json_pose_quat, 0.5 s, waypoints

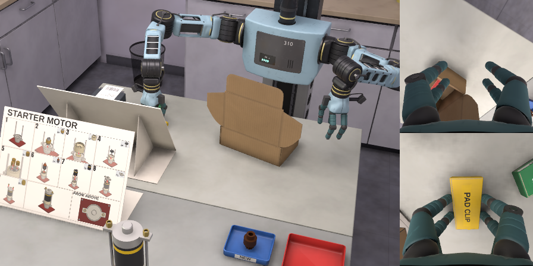R 519 -348 17, 0 0 -100, -99 13 0, 47, tips 19 -31 132, 19 32 131, -19 33 131, -19 -31 131. L 483 296 158, -2 -8 -100, 84 54 -6, 65, tips 19 41 131, 19 -41 131, -19 -41 131, -19 40 131. Base. Camera 2009 495 1124, -76 -33 -56, -42 91 3
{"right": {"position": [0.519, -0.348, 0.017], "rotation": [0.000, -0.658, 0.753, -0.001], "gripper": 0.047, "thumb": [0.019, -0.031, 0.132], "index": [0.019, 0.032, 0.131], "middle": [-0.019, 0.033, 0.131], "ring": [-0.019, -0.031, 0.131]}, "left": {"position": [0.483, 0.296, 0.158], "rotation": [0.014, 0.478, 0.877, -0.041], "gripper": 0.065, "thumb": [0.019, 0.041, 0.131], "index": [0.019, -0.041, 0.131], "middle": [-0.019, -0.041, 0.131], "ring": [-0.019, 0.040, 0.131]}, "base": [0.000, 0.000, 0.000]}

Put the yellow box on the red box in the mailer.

{"right": {"position": [0.519, -0.348, 0.071], "gripper": 0.028, "thumb": [0.019, -0.012, 0.126], "index": [0.019, 0.004, 0.123], "middle": [-0.019, 0.007, 0.123], "ring": [-0.019, -0.004, 0.123]}, "left": {"ring": [-0.019, 0.041, 0.131]}}
